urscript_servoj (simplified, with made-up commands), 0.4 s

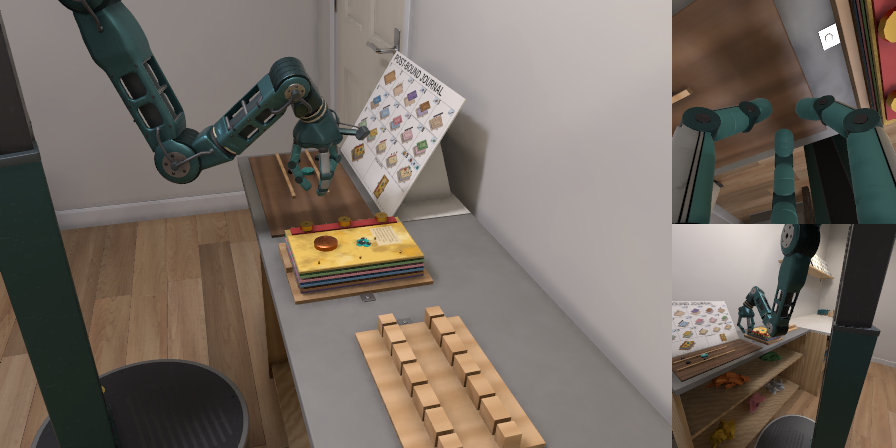R joints 32 14 118 31 -104 144, 426 -155 97, -1 0 -100, -94 -34 1, 26, tips 0 -21 152, 18 11 153, -18 11 153. Torso joints 665. Base. Camera -73 -1148 630, 42 76 -49, 88 -48 0
servoj([0.5627, 0.2479, 2.0666, 0.5411, -1.8111, 2.5073])
rq_move(210)
set_thumb([0.000, -0.021, 0.152])
set_index([0.018, 0.011, 0.153])
set_middle([-0.018, 0.011, 0.153])
set_torso([0.665])
set_base([0.000, 0.000, 0.0000])

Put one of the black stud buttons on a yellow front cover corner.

servoj([0.2292, 0.2215, 2.0196, 0.4386, -1.6826, 2.6269])
rq_move(209)
set_thumb([0.000, -0.022, 0.152])
set_index([0.019, 0.011, 0.153])
set_middle([-0.019, 0.010, 0.153])
set_base([0.000, 0.000, 0.0003])
